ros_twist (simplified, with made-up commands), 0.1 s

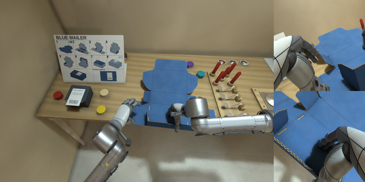R 577 113 36, -30 9 -95, 95 14 -29, 95, tips 10 -5 134, 25 106 135, 7 107 135, -11 107 131. L 589 311 91, 45 -37 -81, -84 15 -53, 65, tips 12 -10 134, 25 -91 135, 7 -91 135, -11 -91 131. Base. Camera 253 273 743, 59 5 -81, 7 -100 -1

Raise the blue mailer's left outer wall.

right_twist: {linear: {x: 0.000, y: 0.000, z: 0.000}, angular: {x: 0.00, y: 0.00, z: 0.00}}
right_gripper: {position: 0.097}
right_thumb: {thumb_x: 0.000, thumb_y: 0.000, thumb_z: 0.000}
right_index: {index_x: 0.000, index_y: 0.000, index_z: 0.000}
right_middle: {middle_x: 0.000, middle_y: 0.000, middle_z: 0.000}
right_ring: {ring_x: 0.000, ring_y: 0.000, ring_z: 0.000}
left_twist: {linear: {x: -0.052, y: 0.103, z: -0.030}, angular: {x: 0.06, y: -0.34, z: 0.98}}
left_gripper: {position: 0.065}
left_thumb: {thumb_x: 0.000, thumb_y: 0.000, thumb_z: 0.000}
left_index: {index_x: 0.000, index_y: 0.000, index_z: 0.000}
left_middle: {middle_x: 0.000, middle_y: 0.000, middle_z: 0.000}
left_ring: {ring_x: 0.000, ring_y: 0.000, ring_z: 0.000}
cmd_vel: {linear: {x: 0.000, y: 0.000}, angular: {z: 0.00}}
